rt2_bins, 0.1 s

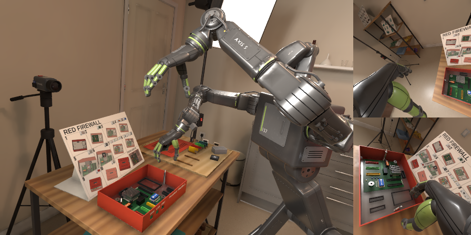R 491 -164 134, -3 8 -100, 100 3 -3, 62, tips 15 9 125, 24 85 126, 7 85 125, -10 40 66, -21 39 59. L 578 120 479, 0 0 -100, -100 0 0, 96, tips 15 12 123, 21 -106 124, 4 -106 125, -13 -107 122, -28 -104 102. Base. Camera 708 723 568, -25 -93 -25, -97 23 11

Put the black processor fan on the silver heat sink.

0 111 116 128 127 127 148 90 128 128 128 128 128 128 128 128 128 128 128 128 128 128 128 128 128 128 128 128 128 0 128 128 128 128 128 128 128 128 128 128 128 128 128 128 128 128 128 128
